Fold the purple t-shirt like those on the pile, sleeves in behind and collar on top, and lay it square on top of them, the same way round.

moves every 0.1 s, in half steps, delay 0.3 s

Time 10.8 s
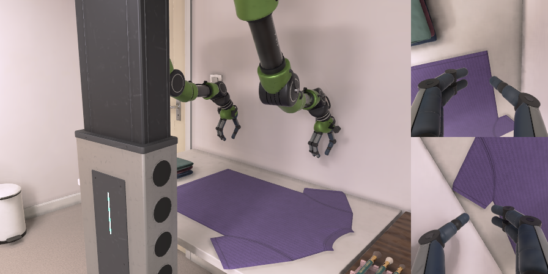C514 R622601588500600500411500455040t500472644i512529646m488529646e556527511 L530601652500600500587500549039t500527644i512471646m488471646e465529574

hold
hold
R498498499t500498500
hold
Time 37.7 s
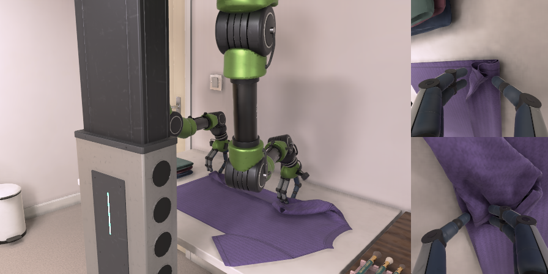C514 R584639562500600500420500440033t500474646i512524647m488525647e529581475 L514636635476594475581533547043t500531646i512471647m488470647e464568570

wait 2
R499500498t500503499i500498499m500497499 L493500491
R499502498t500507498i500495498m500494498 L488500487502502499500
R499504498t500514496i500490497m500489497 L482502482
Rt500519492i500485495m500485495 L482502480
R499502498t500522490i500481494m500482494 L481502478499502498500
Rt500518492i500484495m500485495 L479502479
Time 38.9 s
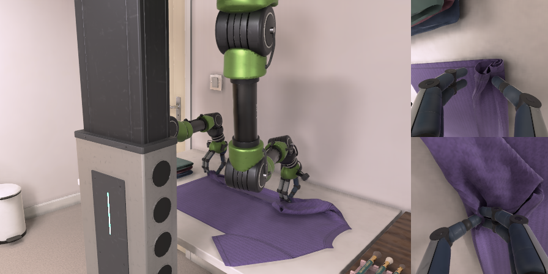C514 R584640562500600500420500440000t500495638i512508642m488509642e529581475 L510637631477594476583532546043t500531646i512471647m488470647e460571566

R499500498t500514493i500486494m500486494 L470496475
R499502496t500515492m500485493 L468496474
Ri500485493 L468496474
L468496474
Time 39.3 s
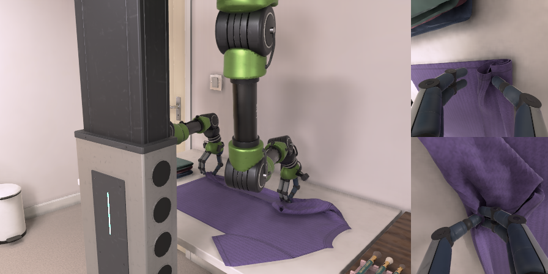C514 R584640562500600500420500440000t500495640i512508644m488508644e529581475 L506637627477594476583532546043t500531646i512471647m488470647e456574561

R498500499 L470496475
L470496475
L470494475
L470492475
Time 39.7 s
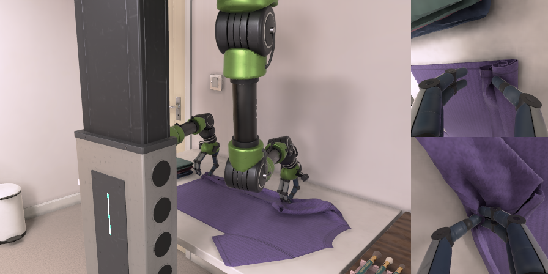C514 R584640562500600500420500440000t500495640i512507644m488507644e529581475 L500636623477594476583532546044t500531646i512471647m488470647e452577556

L470488475
L470488473
L470484473
L469480471
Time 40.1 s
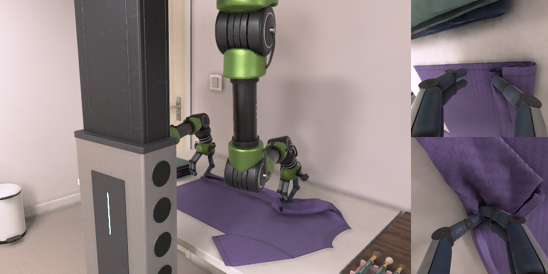C514 R584640562500600500420500440000t500495640i512507644m488507644e529581475 L495635619477594476583532546044t500531646i512471647m488470647e448578552

L469472471
L469464471
L468458469
L471456471
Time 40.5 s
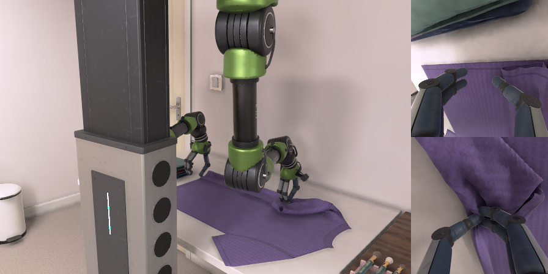C514 R583640562500600500420500440000t500495640i512507644m488507644e529581475 L491633616477594476583532546044t500531646i512471647m488470647e445580547

L479468479
hold
L496494495
hold
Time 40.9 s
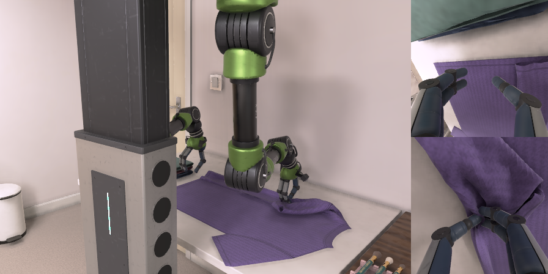C514 R583640562500600500420500440000t500495640i512507644m488507644e529581475 L486627611477594476583532546044t500531646i512471647m488470647e442581542

hold
hold
R499494496
R498488494
R498484494t500516492
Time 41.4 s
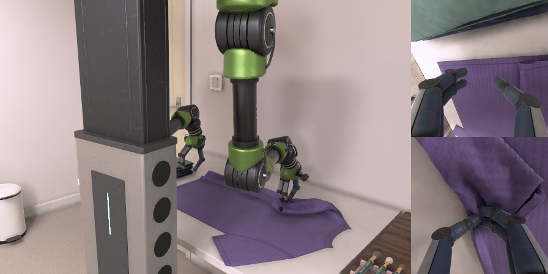C514 R584640562500600500420500440000t500495640i512507644m488507644e529581475 L484625610477594476583532546044t500531646i512471647m488470647e441581541

R498482494
R498482494m500485493
R498482492
R498482492t500516491i500484493m500484493
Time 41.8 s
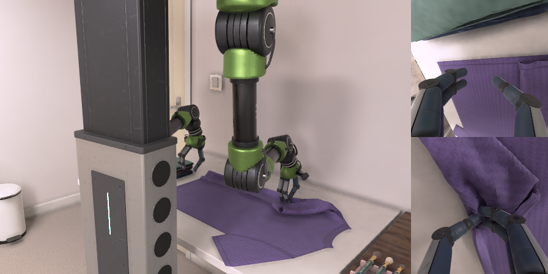C514 R583639561500600500420500440000t500495640i512507644m488508644e529581474 L484625610476594476582532546044t500531646i512471647m488470647e441581541

R498484492
R498484494m500484492
R496484495t500517491i500484492m500484492
R496488495
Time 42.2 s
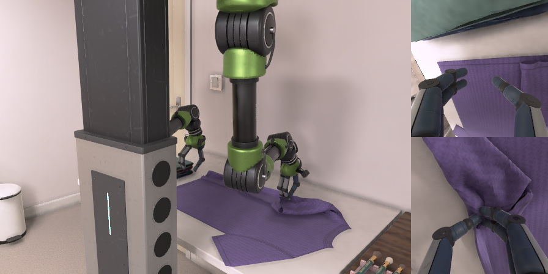C514 R583636560500600500420500440000t500496641i512507644m488508644e529582473 L484625610476594476582532546044t500531646i512471647m488470647e441581541

hold
Rt500517490i500483492m500483492
hold
hold
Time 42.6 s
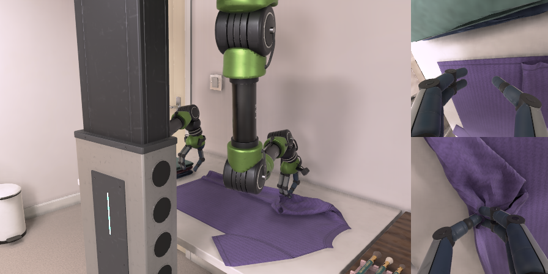C514 R583634560500600500420500440000t500496641i512507644m488507645e528582473 L484625610476594476582532546044t500531646i512471647m488470647e441581541

R507508509
R513516515
R516522520
R514520521
R512516520502498499500
R510514514
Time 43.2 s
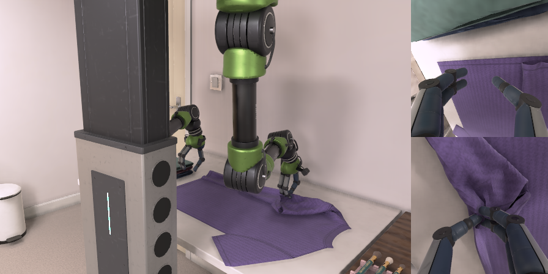C514 R584635561500600500420500440000t500495641i512507645m488507645e529581474 L484625610477594476583532546044t500531646i512471647m488470647e441581541

R507510510
R505506505
Rt500512494i500488494m500488494
R500502500t500498501i500500499m500500499
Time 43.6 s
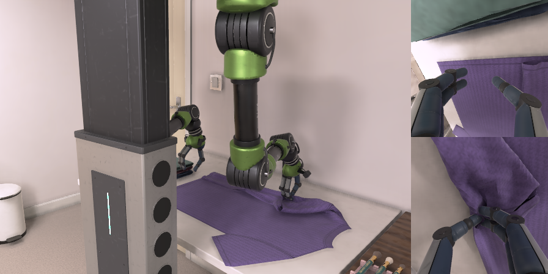C514 R586638564500600500420500439000t500495641i512507645m488507645e531581477 L484625610476594476583532546044t500531646i512471647m488470647e441581541

Rt500488504i500508502m500508502
Rt500486505i500510502m500509502
R499498498t500487504i500509502m500509502
Rt500495502i500504501m500504501
